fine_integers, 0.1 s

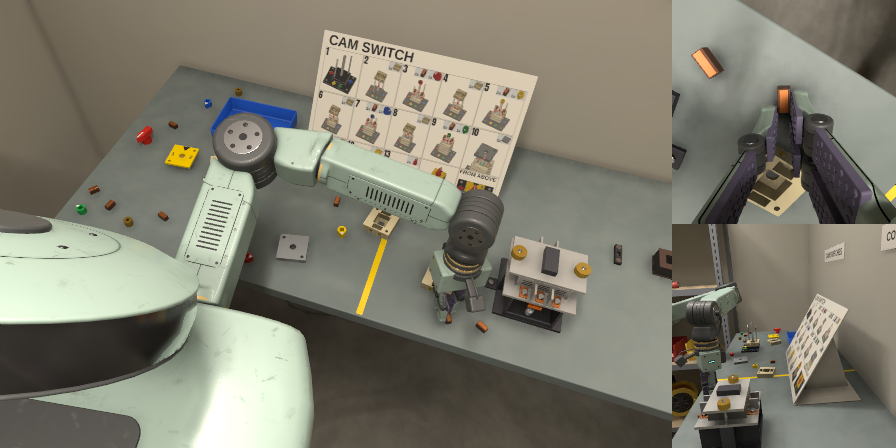R 505 -373 24, -5 -2 -100, -33 94 0, 10. Base. Camera 24 -224 885, 59 7 -80, 16 -99 2
50549,-37298,2434,5195,-30468,110,959,0,0,0

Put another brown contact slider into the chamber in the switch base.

50657,-37130,3934,5328,-30446,114,870,0,0,0
